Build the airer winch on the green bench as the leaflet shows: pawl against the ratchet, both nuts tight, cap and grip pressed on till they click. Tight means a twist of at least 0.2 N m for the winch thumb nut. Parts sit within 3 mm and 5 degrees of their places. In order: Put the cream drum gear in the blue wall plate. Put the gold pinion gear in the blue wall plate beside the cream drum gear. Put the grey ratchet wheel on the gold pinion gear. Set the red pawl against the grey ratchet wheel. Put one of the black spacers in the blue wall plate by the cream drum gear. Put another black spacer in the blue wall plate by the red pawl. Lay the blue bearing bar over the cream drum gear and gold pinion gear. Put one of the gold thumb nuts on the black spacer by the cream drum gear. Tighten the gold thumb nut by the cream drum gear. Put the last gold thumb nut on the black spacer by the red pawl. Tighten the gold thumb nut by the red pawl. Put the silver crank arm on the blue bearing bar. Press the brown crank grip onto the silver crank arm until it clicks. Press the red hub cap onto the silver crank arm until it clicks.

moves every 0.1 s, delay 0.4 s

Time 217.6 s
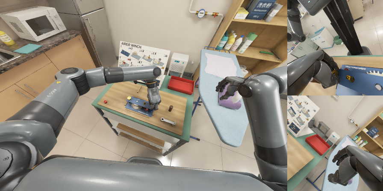C552 R598595329499600501525499597038t517519624i526574625m506574625r487540567e605605236 L511635335499600500464500593016t516472623i524442624m506436624r486458556e433564317

L502500502499498499500t500501500i500499500
L502500502500494499500t500502500i500499500m500498500
L502499501500486500500t500502500i500498500m500498500e489496499
L502497501500475500500t500505500i501493500m500495500r500501502
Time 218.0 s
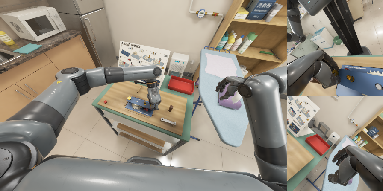C552 R599595329499600501525499597038t517519624i526574625m506574625r487540567e605605236 L511634335499600500464500593018t516473624i525441625m506436625r486458556e434564317

L501496500500461500500t500502500i501490500m500496500r500501505
L500496500500451500500t501500500i501491499m500498500r500502506e458490489
L499498499500451500500i500496500r500502506e460483488
L500499499501453499500i500500499r500501505
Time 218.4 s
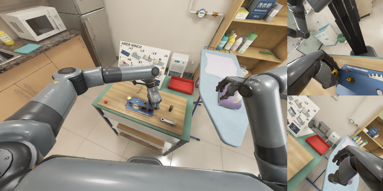C553 R599595329499600501525500597038t517519624i526574625m506574625r487540567e605605236 L512634335500600499454501589022t516475624i525439625m506433625r486458556e432564316

L501500499501457499500i500502500r500500504
L502499498500460499500e479498489
L502499498499462499500
L501500498500460499500
